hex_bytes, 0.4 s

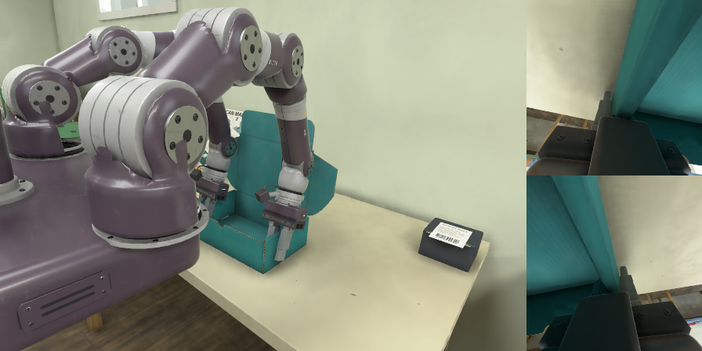R 50 418 670, -20 94 -29, 77 -4 -63, 22. L -156 424 841, -24 94 -23, 77 4 -63, 14. Base. Camera 451, 2 32 95, 100 -5 0

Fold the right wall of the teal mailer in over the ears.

7F18107D47E1807813E27800800800800800800E45800800800
